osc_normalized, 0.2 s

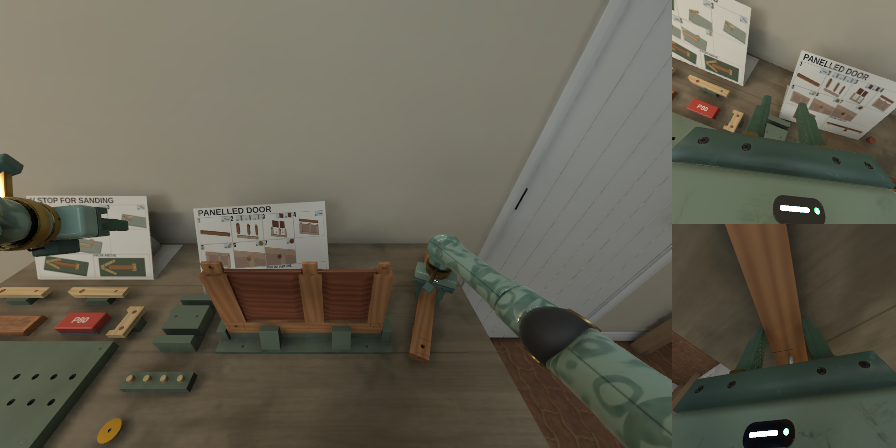R 571 -294 31, -1 -1 -100, 40 92 -1, 50. L 475 443 385, 77 17 -61, 21 -98 -1, 36. Base. Head 0 36. Camera 127 0 645, 81 0 -59, 0 -100 0

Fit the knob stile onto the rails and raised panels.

[0.001, 0.000, 0.056, 0.000, 0.003, 0.000, 0.32, 0.000, 0.000, 0.000, 0.000, 0.000, 0.000, 0.35, 0.000, 0.000, 0.000, 0.000, 0.000]
